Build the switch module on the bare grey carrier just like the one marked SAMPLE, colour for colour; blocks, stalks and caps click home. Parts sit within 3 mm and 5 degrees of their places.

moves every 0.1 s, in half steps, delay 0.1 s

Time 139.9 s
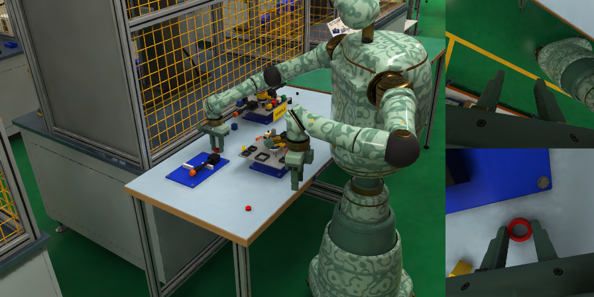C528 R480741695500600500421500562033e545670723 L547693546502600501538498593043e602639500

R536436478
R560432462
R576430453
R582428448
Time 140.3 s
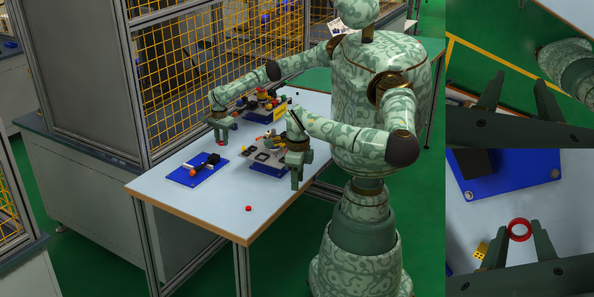C528 R487729691499600501421499562033e547666731 L547693547502600501538498593043e602639500

R584428447
R584430447
R583430446
R584430447
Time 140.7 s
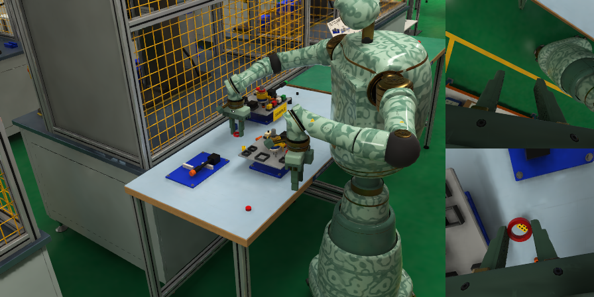C528 R505713679498600500421498562033e548659738 L547693547502600501538498593043e602639500

R586430447
R584430447
R585430445
R582436446
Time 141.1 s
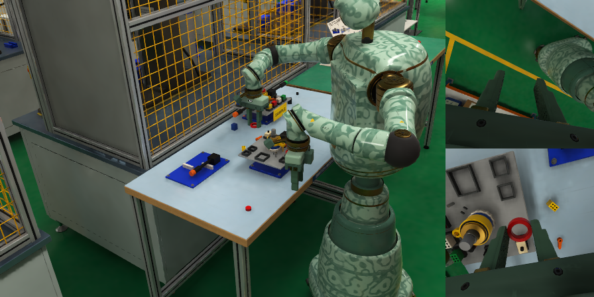C528 R522699668498600500421498562033e545649736 L547693547502600501538498593043e602639500

R570464455
R553496467
R529522481
R510534494
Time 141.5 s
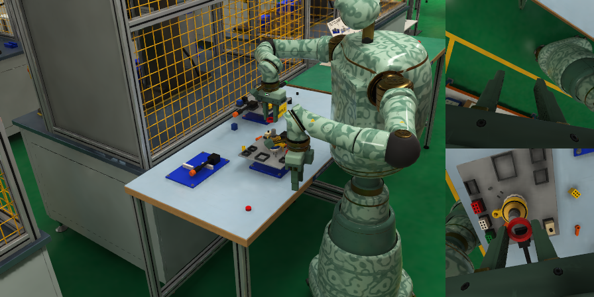C528 R537691658499600500421499562033e541642730 L547693546502600501538498593043e602639500

R502524499
hold
hold
hold
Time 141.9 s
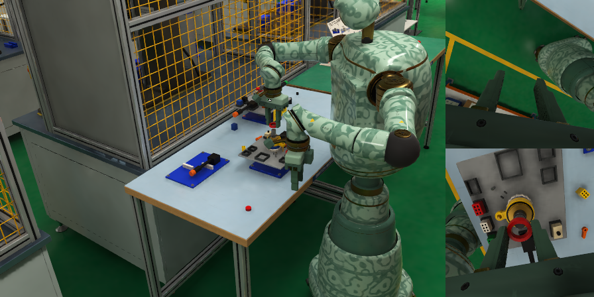C528 R538696657499600500421499562033e540645729 L547693547502600501538498593043e602639500

R503508501502500499500
R503518501503500497500
R501528502
R500532500
